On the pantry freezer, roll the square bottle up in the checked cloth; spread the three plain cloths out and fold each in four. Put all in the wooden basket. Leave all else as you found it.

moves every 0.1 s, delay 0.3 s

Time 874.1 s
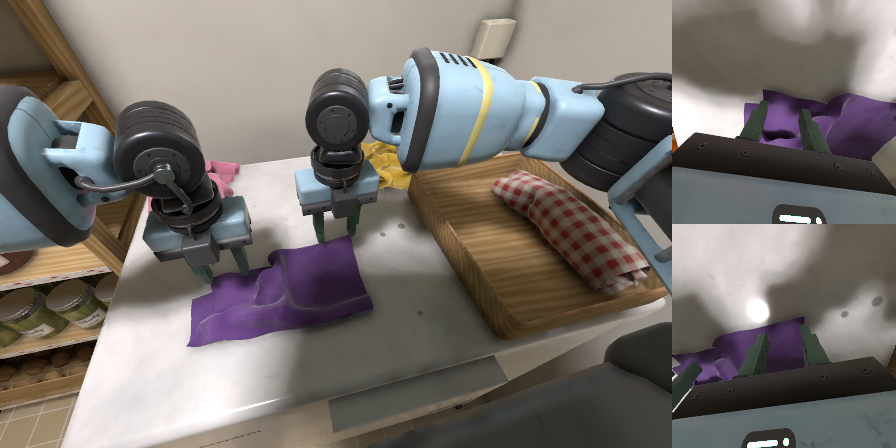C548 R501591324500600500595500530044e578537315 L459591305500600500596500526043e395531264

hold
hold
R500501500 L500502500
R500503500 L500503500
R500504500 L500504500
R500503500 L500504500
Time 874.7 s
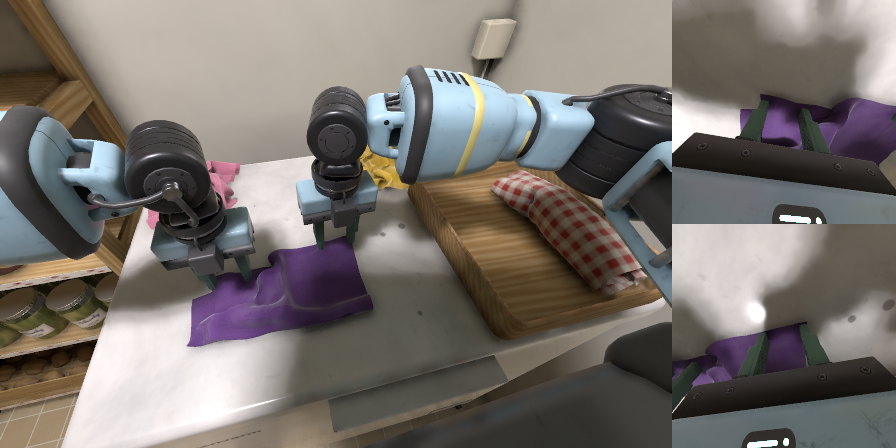C548 R500595324500600500595501530044e578539315 L459595306500600500596500526043e395533265

R500503500 L500504500
R500504500 L500504500
R500504501
R501505500
hold
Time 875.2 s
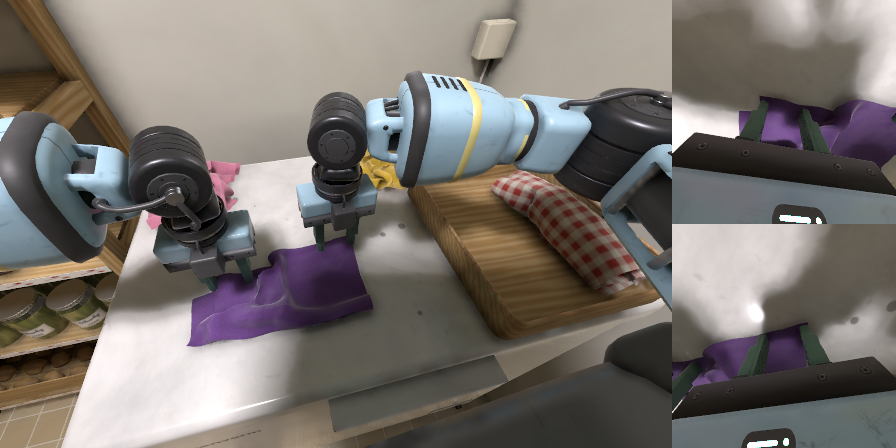C548 R500596324499600500595501530044e578540315 L459596306500600500596500526043e394533265

R500505500500500500500
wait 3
L500503500
R501504500499500500495 L500503500499500500496
hold
hold
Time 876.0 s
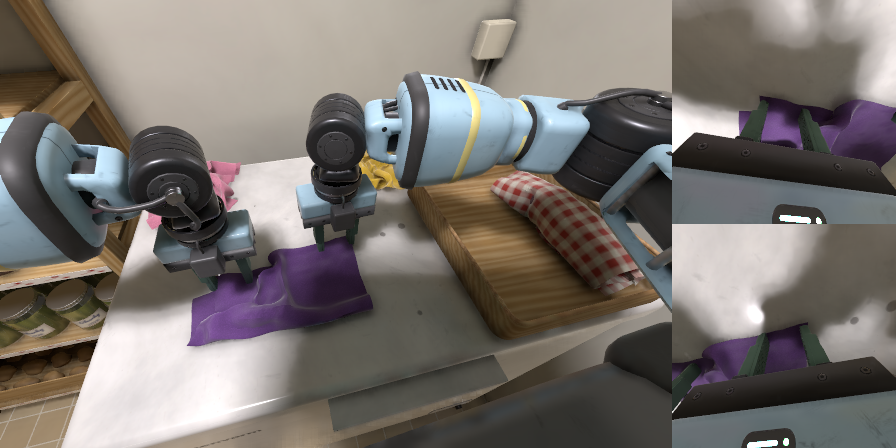C547 R500597324500600501595500530044e578540315 L459596306500600500596500526043e394534265

L500504500
R500503500500500501496 L500504500500500500496
hold
R499504500500500500495 L499503500500500501495
hold
R500504500499500500496 L500504500500500500495
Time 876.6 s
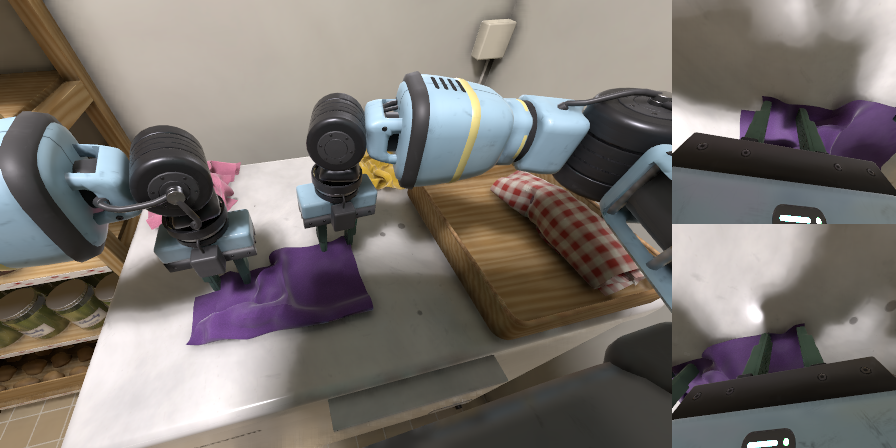C547 R501596324500600501595500530035e578540315 L459596306500600500596500526036e395534265

hold
R500504500500500500495 L499503500499500500496
hold
R500504500500500500495 L499504500500500500495
hold
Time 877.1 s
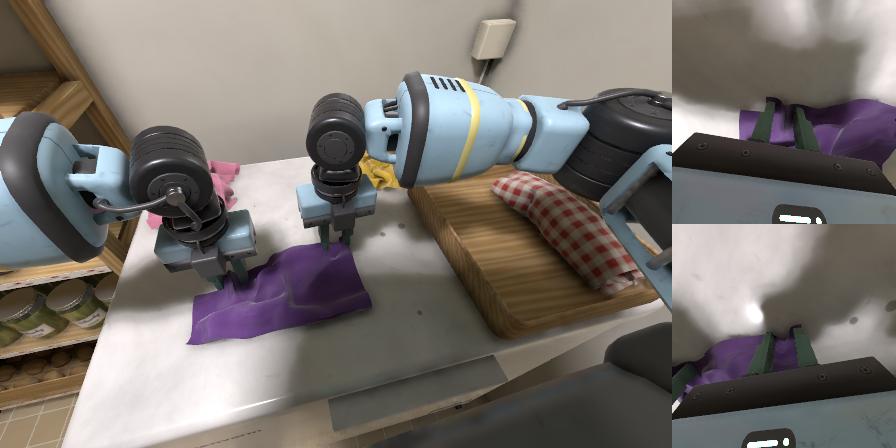C547 R501597324500600500595500530027e578540315 L459596306500600500596500526026e395534265

R500504501500500500495 L499504500500500501495
hold
R500504500499501500493 L499503500499500500493
R500504500499501500493 L499503500499500500493
R501504501500500500500 L499504500
